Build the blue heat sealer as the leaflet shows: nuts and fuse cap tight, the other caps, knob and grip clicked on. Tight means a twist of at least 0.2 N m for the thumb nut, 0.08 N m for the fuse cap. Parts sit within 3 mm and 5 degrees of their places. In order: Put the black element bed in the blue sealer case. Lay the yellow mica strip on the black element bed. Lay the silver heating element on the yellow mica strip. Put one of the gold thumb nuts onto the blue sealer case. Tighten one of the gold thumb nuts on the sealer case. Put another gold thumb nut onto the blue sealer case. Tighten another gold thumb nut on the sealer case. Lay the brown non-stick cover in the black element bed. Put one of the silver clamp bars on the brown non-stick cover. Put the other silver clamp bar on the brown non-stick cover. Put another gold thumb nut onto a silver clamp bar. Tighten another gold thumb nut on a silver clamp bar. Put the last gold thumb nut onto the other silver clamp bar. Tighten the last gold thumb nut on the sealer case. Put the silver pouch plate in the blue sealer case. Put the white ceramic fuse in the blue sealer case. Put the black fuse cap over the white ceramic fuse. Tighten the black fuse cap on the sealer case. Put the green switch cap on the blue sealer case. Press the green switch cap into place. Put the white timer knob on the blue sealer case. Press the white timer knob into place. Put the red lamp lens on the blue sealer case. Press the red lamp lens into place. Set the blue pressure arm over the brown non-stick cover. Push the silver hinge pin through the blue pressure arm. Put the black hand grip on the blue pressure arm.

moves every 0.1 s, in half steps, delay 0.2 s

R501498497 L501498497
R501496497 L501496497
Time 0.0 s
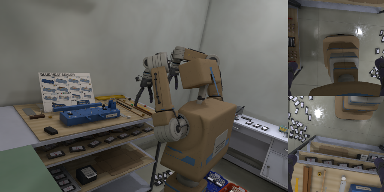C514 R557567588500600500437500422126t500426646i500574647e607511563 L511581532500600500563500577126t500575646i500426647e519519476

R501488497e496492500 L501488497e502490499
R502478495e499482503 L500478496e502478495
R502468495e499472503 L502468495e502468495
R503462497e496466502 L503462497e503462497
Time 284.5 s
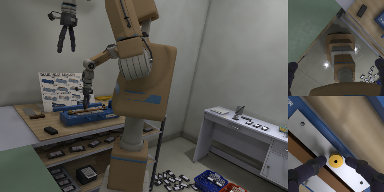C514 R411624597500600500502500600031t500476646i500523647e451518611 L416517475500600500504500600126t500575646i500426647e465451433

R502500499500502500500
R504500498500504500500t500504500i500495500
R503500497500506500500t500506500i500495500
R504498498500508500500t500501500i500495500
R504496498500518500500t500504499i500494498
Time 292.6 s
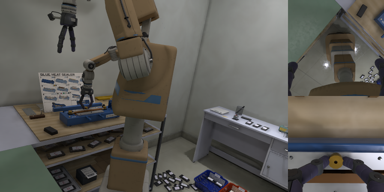C514 R412625597500600500588500548017t500483646i500516646e453523613 L416517475500600500504500600126t500575646i500426647e465451433

R504496498500616500500
R504496498500616500500
R505498498500616500500
R505496498500614500500e497510497
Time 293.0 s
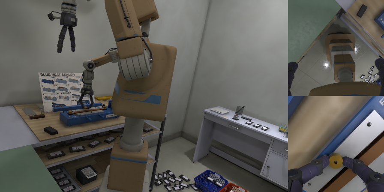C514 R412625597500600500594500466017t500483646i500516646e454526614 L416517475500600500504500600126t500575646i500426647e465451433

R505496498502614499500
R505496498502616499500
R505496498500616500500
R505496498500614500500
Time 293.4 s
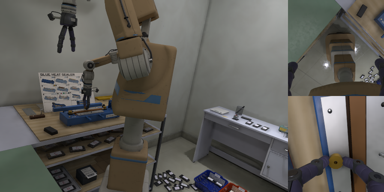C514 R411625597500600501537501407017t500482646i500516646e455529614 L416517475500600500504500600126t500575646i500426647e465451433

R505496498500614500500
R505498498500614500500e498508496
R505498496498612501500
R505496496498614501500
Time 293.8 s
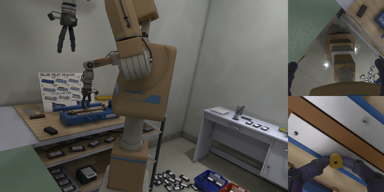C514 R411625597500600501455501411017t500483646i500517646e456531614 L416516475500600500504500600126t500575646i500426647e465451433

R505498496499616498500
R505498496500614500500
R505498496500612500500
R505498496498616501500e497506497
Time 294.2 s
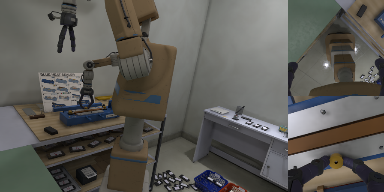C514 R411625597500600501404500474017t500483646i500517646e457534614 L416517475500600500504500600126t500575646i500426647e465451433

R503498497500616500500e494498496
R503498497500616500500
R503498497501606502500
R503498497501568502500
